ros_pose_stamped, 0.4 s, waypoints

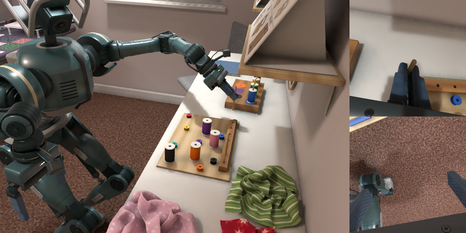R 336 -423 59, 0 0 -100, 0 -100 0, 110. L 655 188 114, 77 -1 -64, -2 -100 0, 4. Base. Camera 793 -769 571, -31 81 -50, 93 37 3
right_pose: {position: {x: 0.3358, y: -0.4233, z: 0.0594}, orientation: {x: -1.000, y: 0.001, z: 0.000, w: 0.000}}
right_gripper: {position: 0.1100}
left_pose: {position: {x: 0.6550, y: 0.1881, z: 0.1143}, orientation: {x: 0.905, y: -0.008, z: 0.425, w: 0.003}}
left_gripper: {position: 0.0037}
base: {forward: 0.0000, left: 0.0000, turn_left: 0.000}

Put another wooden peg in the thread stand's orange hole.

right_pose: {position: {x: 0.3359, y: -0.4235, z: 0.0596}, orientation: {x: -1.000, y: 0.001, z: 0.000, w: 0.000}}
left_pose: {position: {x: 0.6392, y: 0.3362, z: 0.1122}, orientation: {x: 0.906, y: 0.004, z: 0.422, w: 0.000}}
left_gripper: {position: 0.0001}
base: {forward: -0.0001, left: 0.0000, turn_left: 0.000}
